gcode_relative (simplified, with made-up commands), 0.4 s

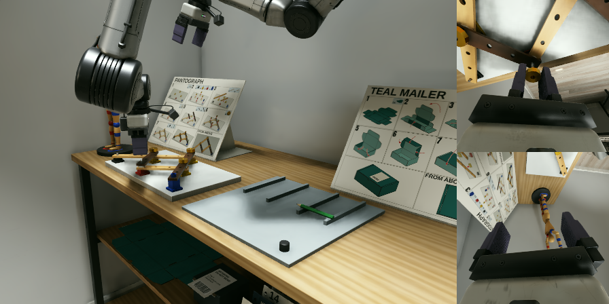R 494 237 396, 15 35 -93, -85 53 6, 94. L 283 367 90, 0 0 -100, -99 -15 0, 26. Camera -702 146 336, 97 -3 -25, -3 -100 -1

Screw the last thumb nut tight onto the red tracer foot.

T2 G91 G1 X-0.1 Y-0.4 Z-2.8 A0.4 B-0.1 C35.6 S0.2
